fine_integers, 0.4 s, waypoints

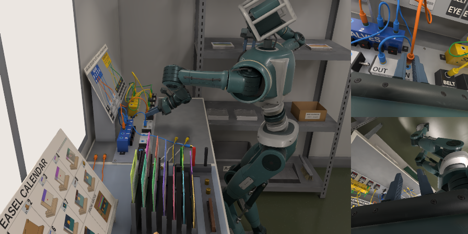R 188 -329 351, 3 28 -96, -100 3 -3, 32. L 560 160 89, 79 39 -46, 44 -90 -2, 14. Base. Camera -242 1587 807, 38 -83 -41, -91 -42 2
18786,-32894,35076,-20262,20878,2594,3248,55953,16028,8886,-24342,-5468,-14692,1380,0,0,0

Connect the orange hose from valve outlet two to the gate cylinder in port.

18870,-32885,35135,-20266,20885,2598,3336,56138,15985,8735,-24433,-5531,-14555,667,-11,25,3
